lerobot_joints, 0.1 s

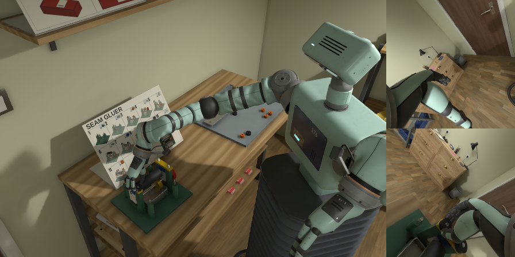R joints 63 32 -41 65 85 -73 12, 629 -114 159, -1 -1 -100, 74 67 -1, 18, tips 11 24 104, 20 55 105, 6 55 104. L joints 116 120 -71 128 136 -115 91, 317 392 476, 0 0 -100, -94 -34 0, 81, tips 13 10 103, 18 -89 104, 3 -90 105. Torso joints 311. Base. Camera 608 659 992, -18 -77 -61, -97 23 0
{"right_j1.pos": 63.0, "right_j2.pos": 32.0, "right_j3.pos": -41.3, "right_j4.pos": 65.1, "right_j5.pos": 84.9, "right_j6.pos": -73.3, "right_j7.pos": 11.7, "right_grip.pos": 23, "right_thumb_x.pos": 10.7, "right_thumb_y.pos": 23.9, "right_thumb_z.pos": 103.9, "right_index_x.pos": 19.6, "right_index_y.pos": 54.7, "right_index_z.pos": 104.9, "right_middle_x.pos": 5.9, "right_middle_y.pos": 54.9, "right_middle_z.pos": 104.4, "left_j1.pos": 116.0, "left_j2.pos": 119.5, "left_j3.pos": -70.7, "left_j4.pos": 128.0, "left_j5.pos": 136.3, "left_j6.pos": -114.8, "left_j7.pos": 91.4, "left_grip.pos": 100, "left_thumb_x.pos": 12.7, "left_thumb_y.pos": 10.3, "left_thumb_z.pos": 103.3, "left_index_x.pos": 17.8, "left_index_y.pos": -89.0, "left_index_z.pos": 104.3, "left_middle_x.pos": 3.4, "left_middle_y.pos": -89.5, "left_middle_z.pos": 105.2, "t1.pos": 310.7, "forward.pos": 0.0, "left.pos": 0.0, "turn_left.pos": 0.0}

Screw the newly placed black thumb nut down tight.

{"right_j1.pos": 62.4, "right_j2.pos": 32.6, "right_j3.pos": -45.7, "right_j4.pos": 73.8, "right_j5.pos": 66.7, "right_j6.pos": -77.9, "right_j7.pos": 52.6, "right_grip.pos": 4, "right_thumb_x.pos": 15.8, "right_thumb_y.pos": 48.0, "right_thumb_z.pos": 94.8, "right_index_x.pos": 17.8, "right_index_y.pos": 42.2, "right_index_z.pos": 101.0, "right_middle_x.pos": 5.0, "right_middle_y.pos": 43.0, "right_middle_z.pos": 99.5, "left_j1.pos": 116.0, "left_j2.pos": 119.5, "left_j3.pos": -70.7, "left_j4.pos": 128.0, "left_j5.pos": 136.3, "left_j6.pos": -114.8, "left_j7.pos": 91.4, "left_grip.pos": 100, "left_thumb_x.pos": 12.7, "left_thumb_y.pos": 10.3, "left_thumb_z.pos": 103.3, "left_index_x.pos": 17.8, "left_index_y.pos": -89.0, "left_index_z.pos": 104.3, "left_middle_x.pos": 3.4, "left_middle_y.pos": -89.5, "left_middle_z.pos": 105.2, "t1.pos": 310.8, "forward.pos": -0.1, "left.pos": 0.1, "turn_left.pos": 0.0}
